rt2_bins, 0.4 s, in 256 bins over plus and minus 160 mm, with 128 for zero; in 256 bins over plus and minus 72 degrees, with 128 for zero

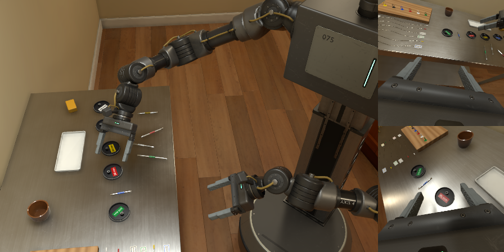R 645 -503 962, 72 27 -64, 34 -94 0, 92. L 584 -116 982, 55 -66 -52, -77 -64 0, 92. Camera 1123 257 1961, -53 -46 -71, -65 76 -1

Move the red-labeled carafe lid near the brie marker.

0 133 130 104 128 128 128 42 128 128 128 128 128 128 42
